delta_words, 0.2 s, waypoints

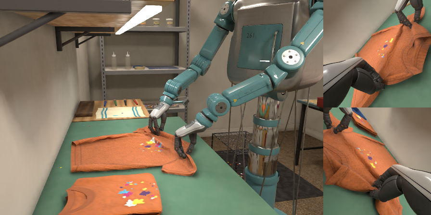R -16 398 1135, -1 100 -1, -77 -2 -64, 0, tips 16 35 125, 22 51 126, 4 51 125. L 86 398 897, -2 100 0, 100 2 0, 0, tips 16 -36 125, 20 -51 126, 5 -49 125. Base. Camera 414, 0 24 97, 100 0 0

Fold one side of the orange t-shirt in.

R up 3 away 1 tipleft 1 close 1t503534485i496480490m502490495 L right 1 up 3 ccw 1 tipleft 1t503467485i499520490m500510494 B500500500
